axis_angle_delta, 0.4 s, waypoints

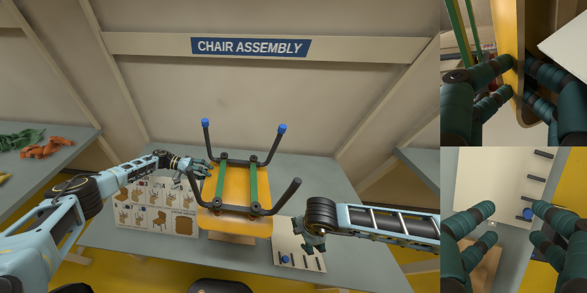R 315 -283 904, 5 -21 -98, -97 -23 0, 35, tips 19 -25 131, 19 26 131, -19 25 131, -19 -26 131. L 511 88 979, -11 -98 -17, 10 16 -98, 1, tips 18 10 130, 19 -7 130, -19 -7 131, -19 11 130. Base. Camera 136 7 1502, 72 6 -70, 8 -100 0

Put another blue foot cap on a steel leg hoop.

right position: -4.1 0.7 -11.9; rotation: 0.09 0.00 -1.00 6.1; gripper: 3.5; index: 0.0 0.0 0.0; middle: 0.0 0.0 0.0; ring: 0.0 0.0 0.0
left position: 0.0 0.0 0.0; rotation: 0.99 -0.10 0.07 0.6; gripper: 0.0; thumb: 0.0 -2.6 -1.7; index: -0.1 3.1 -2.0; middle: 0.0 3.5 -2.5; ring: 0.0 -4.0 -3.6
base: 0.0 0.0 0.0
